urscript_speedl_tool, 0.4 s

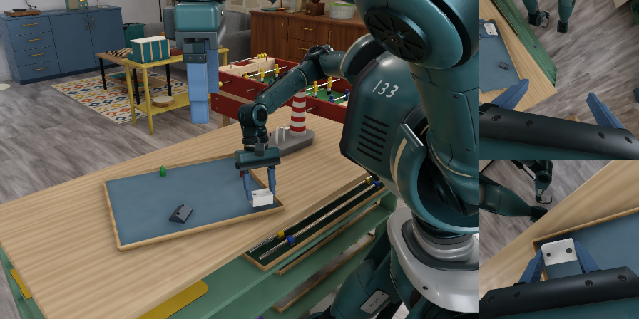R 51 572 931, 10 96 -27, -95 1 -31, 55. L -46 170 519, 0 100 0, -5 0 -100, 110. Base. Camera 622, 0 45 89, 100 1 0

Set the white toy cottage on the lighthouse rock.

speedl(in_tool([-0.016, -0.038, -0.190, 0.04, 0.00, -0.07]), a=5) # right
rq_move(151) # right
speedl(in_tool([0.000, 0.000, 0.000, 0.00, 0.00, 0.00]), a=5) # left
rq_move(0) # left
set_base([0.000, 0.000, 0.000])
